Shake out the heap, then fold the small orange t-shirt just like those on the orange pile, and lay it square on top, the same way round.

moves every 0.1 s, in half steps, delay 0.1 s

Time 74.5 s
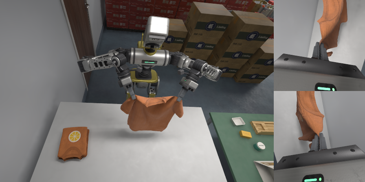C551 R513659363542574448502441419004e436657420 L575659364460574446498558581003e649659423

hold
hold
hold
hold
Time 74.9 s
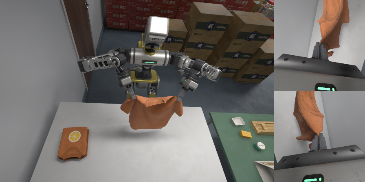C551 R513659363542574448502441419004e436657420 L575659364460574446498558581003e649659423

hold
hold
hold
hold
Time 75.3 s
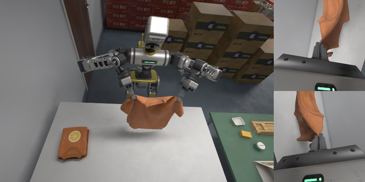C551 R513659363542574448502441419004e436657420 L575659364460574446498558581003e649659423

hold
hold
hold
hold
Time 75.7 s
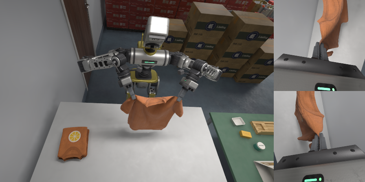C551 R513659363542574448502441419004e436657420 L575659364460574446498558581003e649659423

hold
hold
hold
R498502482494502501500 L503502482496500499500
